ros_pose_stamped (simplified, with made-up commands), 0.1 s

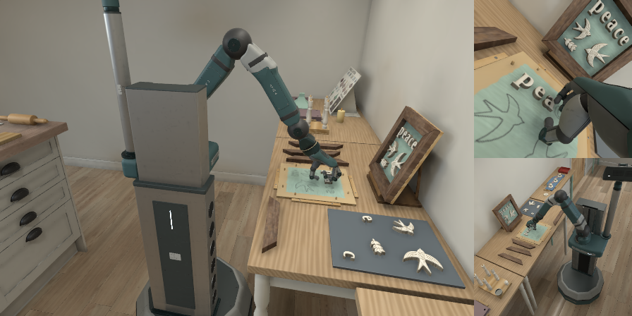R 63 -533 876, -1 0 -100, -1 -100 0, 21, tips 16 22 106, 17 72 108, 6 43 74. Base. Camera -966 -414 1432, 89 19 -42, 21 -98 1
pose: {position: {x: 0.0631, y: -0.5335, z: 0.8760}, orientation: {x: 1.000, y: -0.003, z: -0.006, w: 0.001}}
gripper: {position: 0.0209}
thumb: {thumb_x: 0.0165, thumb_y: 0.0218, thumb_z: 0.1064}
index: {index_x: 0.0166, index_y: 0.0719, index_z: 0.1075}
middle: {middle_x: 0.0063, middle_y: 0.0435, middle_z: 0.0742}
base: {forward: 0.0000, left: 0.0000, turn_left: 0.000}

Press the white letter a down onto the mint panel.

pose: {position: {x: 0.0628, y: -0.5325, z: 0.8686}, orientation: {x: 1.000, y: -0.003, z: -0.007, w: -0.001}}
gripper: {position: 0.0210}
thumb: {thumb_x: 0.0165, thumb_y: 0.0217, thumb_z: 0.1066}
index: {index_x: 0.0166, index_y: 0.0717, index_z: 0.1075}
middle: {middle_x: 0.0063, middle_y: 0.0437, middle_z: 0.0737}
